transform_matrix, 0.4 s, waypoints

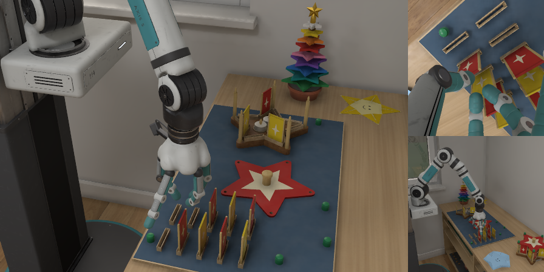R 454 -254 898, -1 1 -100, 100 -2 -1, 17, tips 0 -16 146, 113 -37 129, 9 13 147, -10 13 147, -111 -36 131. Base. Camera 691 -1012 1561, -21 81 -54, 97 25 0
matrix: 0.023 1.000 -0.006 0.454 1.000 -0.023 0.010 -0.254 0.010 -0.006 -1.000 0.898; gripper: 0.017; thumb: 0.000 -0.016 0.146; index: 0.113 -0.037 0.129; middle: 0.009 0.013 0.147; ring: -0.010 0.013 0.147; little: -0.111 -0.036 0.131
base: 0.000 0.000 0.000

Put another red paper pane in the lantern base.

matrix: 0.023 1.000 -0.006 0.452 1.000 -0.023 0.003 -0.272 0.002 -0.006 -1.000 0.884; little: -0.113 -0.036 0.129
